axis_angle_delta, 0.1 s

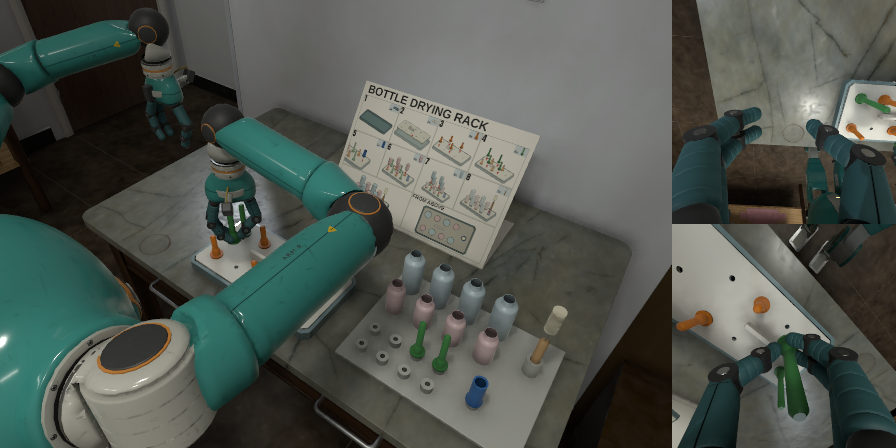R 433 49 884, -4 3 -100, -71 70 5, 6, tips 0 -11 145, 12 10 146, -12 15 146. L 521 314 963, 0 1 -100, 0 -100 -1, 49, tips 0 33 145, 12 -33 146, -12 -33 147. Base. Camera -6 -512 1508, 61 44 -66, 60 -80 1

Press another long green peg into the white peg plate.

right position: -0.2 0.8 -3.9; rotation: 0.93 -0.33 -0.19 0.4; gripper: 0.0; thumb: 0.0 1.1 -0.5; index: 0.0 -0.6 -0.3; middle: 0.0 -1.0 -0.4
left position: 0.0 -0.1 0.0; gripper: 4.9; thumb: 0.0 0.0 0.0; index: 0.0 0.0 0.0; middle: 0.0 0.0 0.0
base: 0.0 0.0 0.0
